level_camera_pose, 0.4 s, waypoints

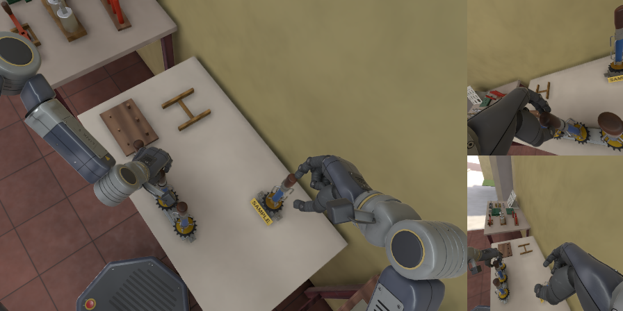R 175 555 174, -43 90 5, 12 0 99, 24, tips 15 20 124, 15 74 125, 7 43 74, -10 40 66, -22 39 60. L -111 884 305, 0 100 0, -40 0 -92, 27, tips 15 -25 124, 24 -66 126, 7 -67 125, -10 -40 66, -21 -39 60. Base. Camera 1946, 9 92 38, 99 -10 0
R544639293457590505512500599024t500500500i500500500m500500500r500500500l500500500 L472721326500600500460500408027t500500500i500500500m500500500r500500500l500500500 B500500500

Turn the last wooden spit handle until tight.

Ri500499500l500500499 L472721327500600500460500408009t501488497i499508498m500506498r500500498l500499498
